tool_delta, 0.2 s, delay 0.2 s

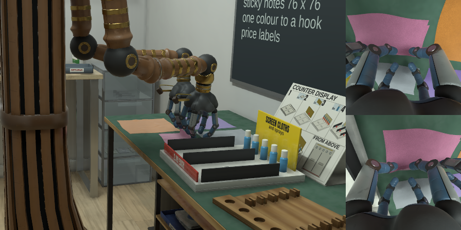R 118 493 1833, -6 99 16, 42 -12 90, 49, tips 0 -34 179, 35 0 178, 0 35 179, -35 0 179. L 70 493 1967, 6 98 -16, -91 12 40, 50, tips 0 34 179, 35 0 178, 0 -35 178, -34 0 179. Base. Camera 548, 1 23 97, 100 -4 0

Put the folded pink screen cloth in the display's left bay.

R498507505502502501510t500495500i505500500m500505500r495500500 L498496504498502499510t500505500i504500500m500495500r495500500 B500500500
